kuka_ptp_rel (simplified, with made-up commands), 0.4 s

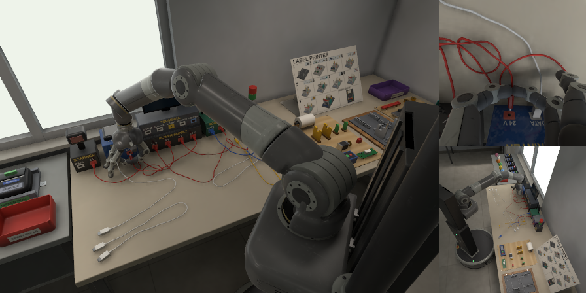R joints 20 71 14 52 -30 67 -80, 782 -160 27, 4 5 -100, 60 80 7, 0, tips 0 -12 158, 30 94 176, 0 7 161, -30 102 174. Torso joints 797. Base. Camera 54 460 816, 35 -69 -63, -90 -44 -2

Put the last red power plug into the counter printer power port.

PTP_REL {A1 0.01, A2 0.45, A3 -0.05, A4 -1.01, A5 -0.13, A6 0.67, A7 -0.49}
